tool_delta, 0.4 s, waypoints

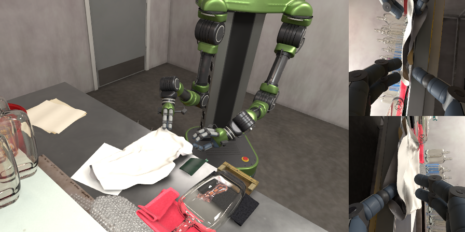R 14 622 843, -1 17 -99, 0 -99 -17, 22, tips 0 -20 145, 12 19 146, -12 19 146. L 134 637 795, -90 -10 -43, -9 100 -4, 15, tips 0 17 145, 12 -16 147, -12 -16 147. Camera 1403, 4 55 84, 100 -7 0

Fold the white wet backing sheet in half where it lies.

R500500500500500500484t500509500i500492500m500491500 L500500500500500500501t500500500i500500500m500500500
